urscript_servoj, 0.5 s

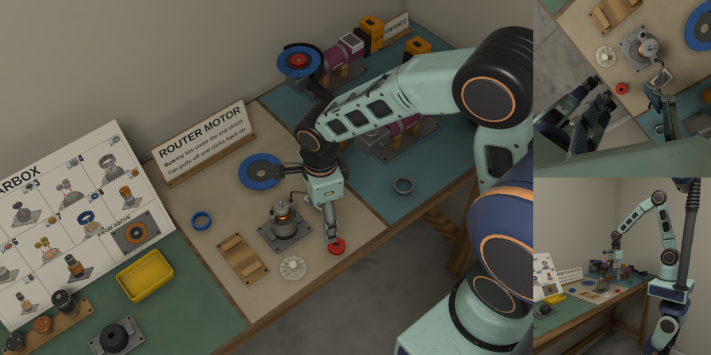R joints -5 12 10 126 -3 42 -51, 385 92 129, 0 0 -100, 93 -36 0, 88. Torso joints 429. Base. Camera -111 485 1118, 53 -30 -80, -59 -80 -10
servoj([-0.0957, 0.2107, 0.1725, 2.2036, -0.0543, 0.7288, -0.8938])
rq_move(93)
set_torso([0.429])
set_base([0.000, 0.000, 0.0000])

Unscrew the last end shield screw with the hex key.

servoj([-0.1403, 0.4117, 0.0979, 1.8952, -0.0593, 0.8388, -0.6927])
